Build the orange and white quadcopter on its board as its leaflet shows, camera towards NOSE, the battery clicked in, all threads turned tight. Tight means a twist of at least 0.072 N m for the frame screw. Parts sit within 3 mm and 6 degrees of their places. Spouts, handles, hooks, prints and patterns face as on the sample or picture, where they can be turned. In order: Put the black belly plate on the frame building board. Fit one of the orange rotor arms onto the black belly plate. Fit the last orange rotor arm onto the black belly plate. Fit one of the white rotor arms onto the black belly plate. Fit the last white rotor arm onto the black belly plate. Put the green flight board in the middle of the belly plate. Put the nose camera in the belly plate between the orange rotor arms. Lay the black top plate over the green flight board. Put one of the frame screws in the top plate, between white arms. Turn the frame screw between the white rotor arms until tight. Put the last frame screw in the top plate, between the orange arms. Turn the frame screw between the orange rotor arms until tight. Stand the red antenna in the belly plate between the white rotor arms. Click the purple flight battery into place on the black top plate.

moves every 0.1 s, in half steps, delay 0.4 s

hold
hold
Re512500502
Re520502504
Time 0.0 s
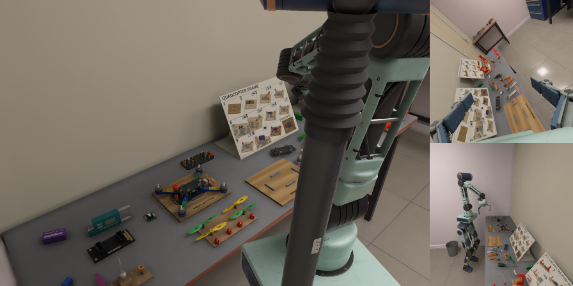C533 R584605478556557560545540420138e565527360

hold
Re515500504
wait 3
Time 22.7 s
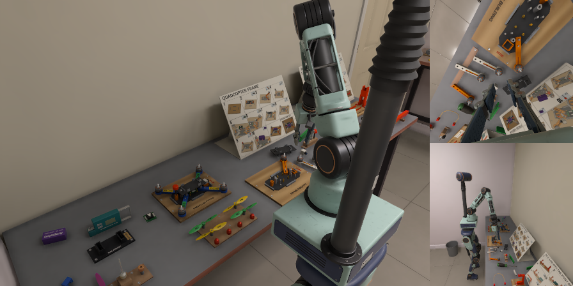C533 R594679540502596529401505490034e566545469

R602520547486476504500
R589536541487480510500e571580558
R571552531490486512500
R546556520492492509500
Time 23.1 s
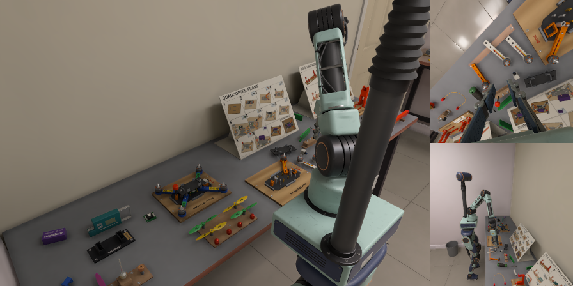C533 R618679551502596527405510470034e579554479

R521546510497496503500
R505530504
R499510502
hold
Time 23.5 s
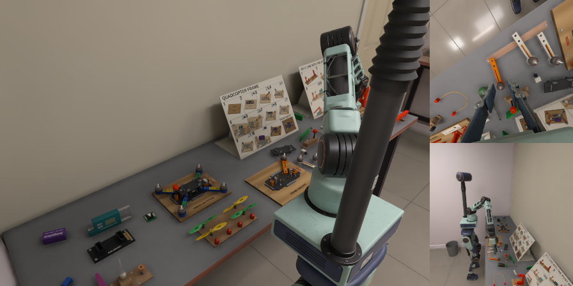C533 R634689559492598516409499459034e594571490

hold
hold
R499518502
R499534502
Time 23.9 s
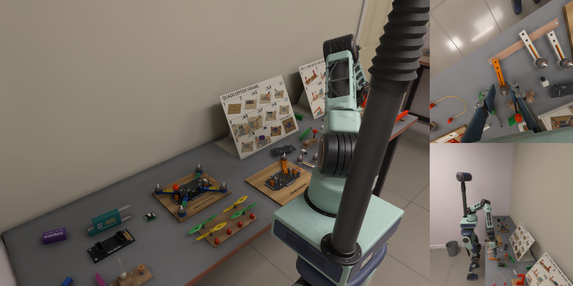C533 R634693559492598517409499458034e595574491

R500544500
R500544500
R500534500
R501522498
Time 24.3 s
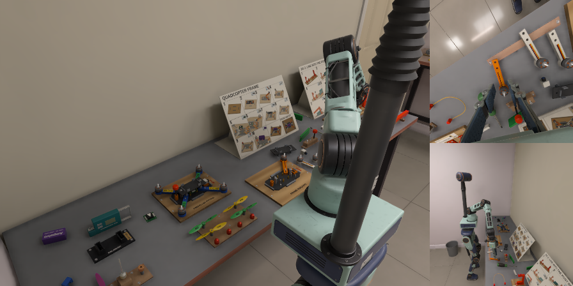C533 R634697559492598517409500458034e596576492

hold
hold
R499500502
R499500502500500500475
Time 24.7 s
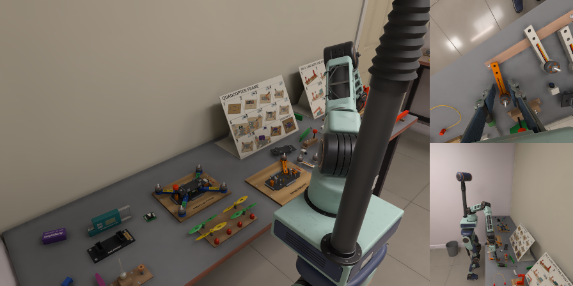C533 R634704559492598517409500458034e597580494

hold
hold
hold
hold
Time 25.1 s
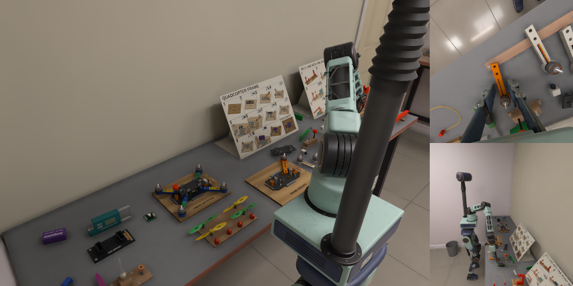C533 R634705559492598517409500458034e597581494

hold
hold
hold
R500486500500500500504
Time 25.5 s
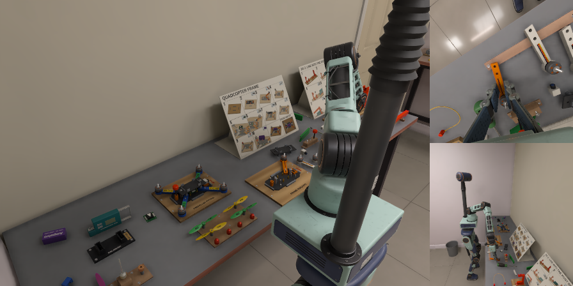C533 R634705559492598517409500458015e597580494

R500470500
R497444495501506498500
R491424489504516495500
R478418476505536494500e436424467
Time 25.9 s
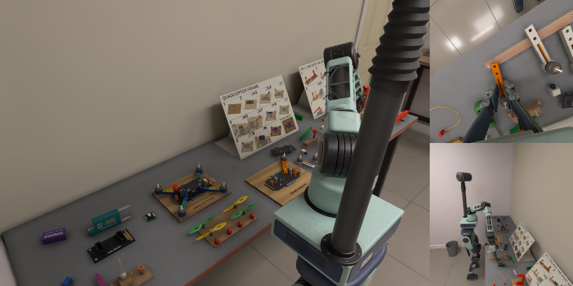C533 R634704559492598517409500458015e597580494

R464424465508554494500e419420460
R457442458510562498500e421428457
R455462454510562503500e433446459
R456478453509562508500
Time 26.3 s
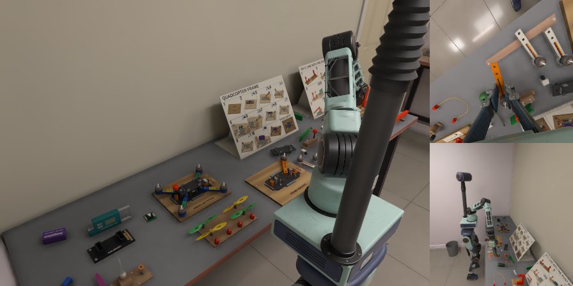C533 R632689556497598521404503472015e589567488

R455484451508562512500
R452490451506560515500
R450496450503560518500
R450500450502560520500
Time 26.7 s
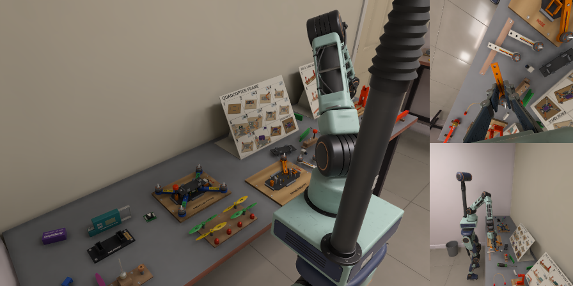C533 R622680546507596527402502519015e574553478

R450502450502562520500
R450502450499562517500
R450504450496562515500
R452506451488560511500
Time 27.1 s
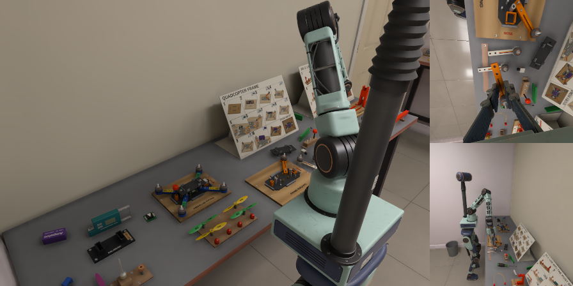C533 R611678535507596527422488561015e566548471

R453512450484560507500e410530497
R450520447482562503500e399542498
R449530446484560497500
R455548451485548493500
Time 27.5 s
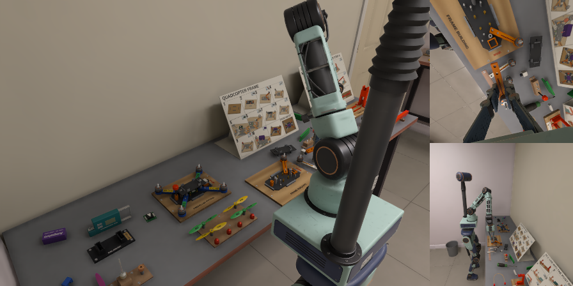C533 R601679523507598520459485590015e554547466

R463564461488534492500
R478558479494518495500
R494542492
R500520500
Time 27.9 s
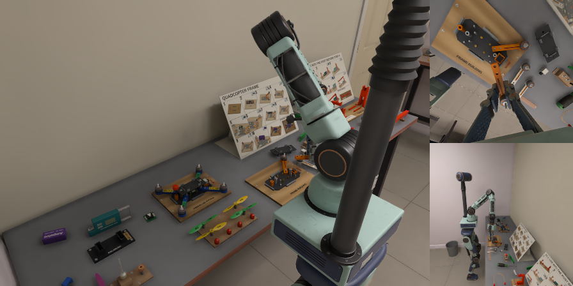C533 R590686511514599503501497600015e533558466

hold
hold
R500500500
hold
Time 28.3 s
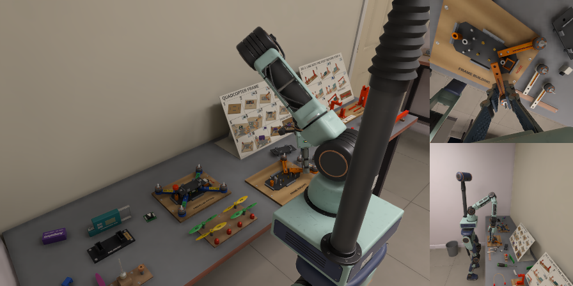C533 R588696508516599498509500600015e529565469

R500504500
R500508500
R500508500
R500506500
R500506500
